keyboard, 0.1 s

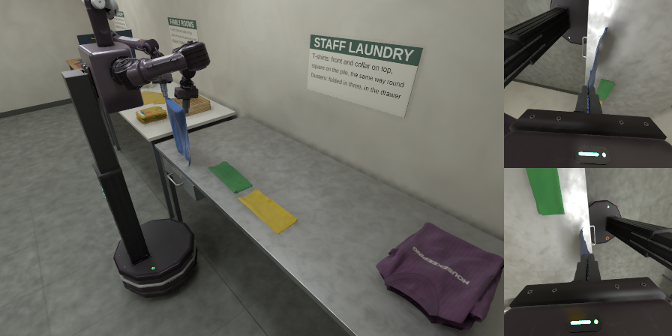R -366 539 1424, -19 98 -2, -79 -17 -59, 2. L -529 523 1653, 15 87 -47, 80 17 58, 2. Base. Camera 1693, -2 54 84, 100 4 0

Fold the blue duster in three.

R> a2 f1 s1 k2 z2 L> a3 k1 j1 z2
